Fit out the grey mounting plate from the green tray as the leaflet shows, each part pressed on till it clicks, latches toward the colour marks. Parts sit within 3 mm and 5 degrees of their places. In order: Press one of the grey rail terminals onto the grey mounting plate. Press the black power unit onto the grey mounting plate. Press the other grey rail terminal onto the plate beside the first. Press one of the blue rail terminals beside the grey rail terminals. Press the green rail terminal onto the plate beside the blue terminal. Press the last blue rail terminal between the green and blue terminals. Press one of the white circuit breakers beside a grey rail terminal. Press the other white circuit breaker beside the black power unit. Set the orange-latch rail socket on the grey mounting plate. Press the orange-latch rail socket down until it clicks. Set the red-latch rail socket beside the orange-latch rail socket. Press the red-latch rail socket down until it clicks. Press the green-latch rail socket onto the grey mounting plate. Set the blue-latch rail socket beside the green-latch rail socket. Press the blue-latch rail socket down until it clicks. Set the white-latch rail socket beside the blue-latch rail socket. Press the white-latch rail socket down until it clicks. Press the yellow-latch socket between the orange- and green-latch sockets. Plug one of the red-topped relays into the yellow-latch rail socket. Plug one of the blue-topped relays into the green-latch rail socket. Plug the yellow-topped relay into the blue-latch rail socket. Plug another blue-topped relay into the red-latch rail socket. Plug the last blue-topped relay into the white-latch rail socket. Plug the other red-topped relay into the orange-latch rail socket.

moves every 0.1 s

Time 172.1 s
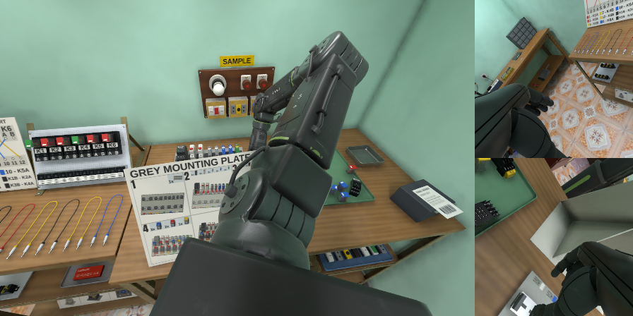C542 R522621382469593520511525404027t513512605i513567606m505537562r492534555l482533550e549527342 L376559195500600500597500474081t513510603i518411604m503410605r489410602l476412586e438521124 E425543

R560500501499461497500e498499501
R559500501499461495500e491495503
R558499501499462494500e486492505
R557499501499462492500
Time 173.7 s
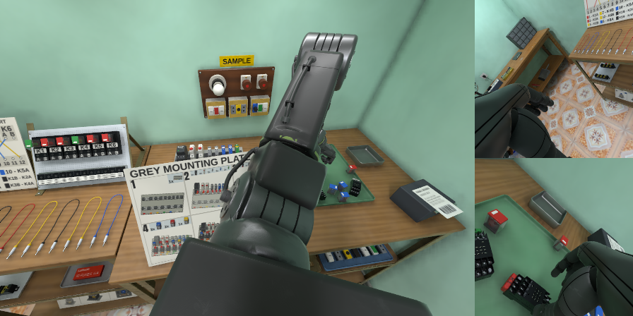C542 R588631383499600499600501508027t513512605i513567606m505537562r492534555l482533550e545525343 L376559195500600500597500474081t513510603i518411604m503410605r489410602l476412586e438521124 E425543

R503512499501497499500
hold
hold
hold
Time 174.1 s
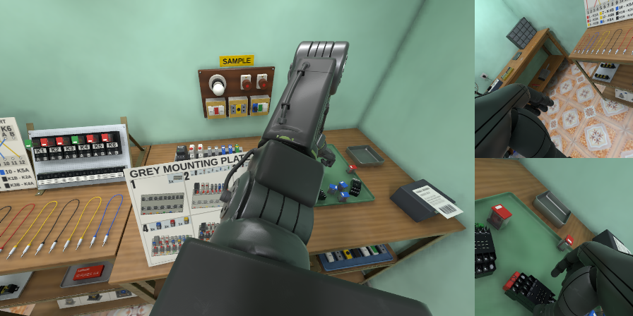C542 R589634383500600500599500511027t513512605i513567606m505537562r492534555l482533550e544528345 L376559195500600500597500474081t513510603i518411604m503410605r489410602l476412586e438521124 E425543

hold
hold
R500504500
R499509500
R499513500
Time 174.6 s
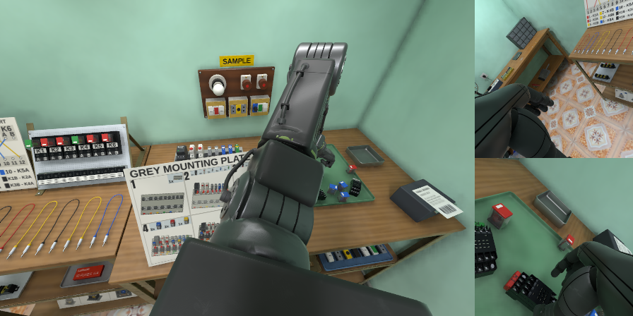C542 R589635383500600500599500511027t513512605i513567606m505537562r492534555l482533550e543529345 L376559195500600500597500474081t513510603i518411604m503410605r489410602l476412586e438521124 E425543

R500514500
R501512499
R501510499
hold
